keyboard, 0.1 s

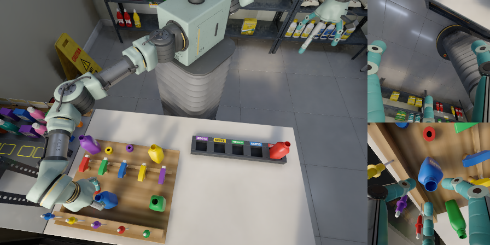R -332 698 75, 0 100 1, 89 0 46, 49, tips 0 -32 146, 29 17 146, -28 16 146. L 493 462 621, 0 100 0, -69 0 -72, 142, tips 0 82 147, 71 -41 147, -71 -41 147. Base. Camera 879, -1 88 48, 100 1 0

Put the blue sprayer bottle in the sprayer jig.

R> w1 q9 x9
